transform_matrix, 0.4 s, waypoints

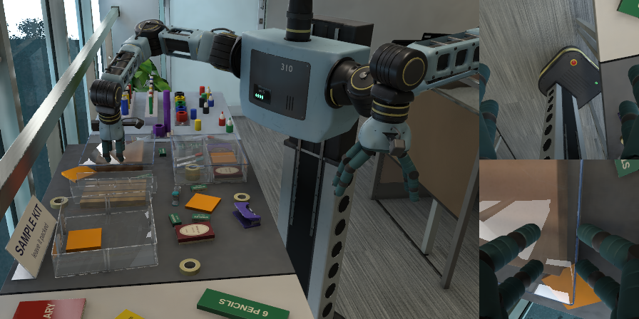R 356 -410 874, -20 -28 -94, 54 77 -34, 30, tips 19 -23 132, 19 23 131, -19 23 131, -19 -23 131. L 272 390 1064, 0 0 -100, 67 -74 0, 112, tips 19 66 131, 19 -66 131, -19 -66 131, -19 66 131. Base. Camera 964 740 1451, -64 -65 -42, -73 69 4
right matrix: -0.816 0.543 -0.197 0.356 0.578 0.768 -0.276 -0.410 0.002 -0.339 -0.941 0.874; gripper: 0.030; thumb: 0.019 -0.023 0.132; index: 0.019 0.023 0.131; middle: -0.019 0.023 0.131; ring: -0.019 -0.023 0.131
left matrix: 0.740 0.673 0.005 0.272 0.673 -0.740 -0.001 0.390 0.003 0.004 -1.000 1.064; gripper: 0.112; thumb: 0.019 0.066 0.131; index: 0.019 -0.066 0.131; middle: -0.019 -0.066 0.131; ring: -0.019 0.066 0.131
base: 0.000 0.000 0.000

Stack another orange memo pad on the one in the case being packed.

right matrix: -0.816 0.543 -0.197 0.351 0.578 0.768 -0.275 -0.415 0.002 -0.339 -0.941 0.847; gripper: 0.031
left matrix: 0.740 0.673 0.005 0.272 0.673 -0.740 -0.002 0.390 0.002 0.005 -1.000 1.064
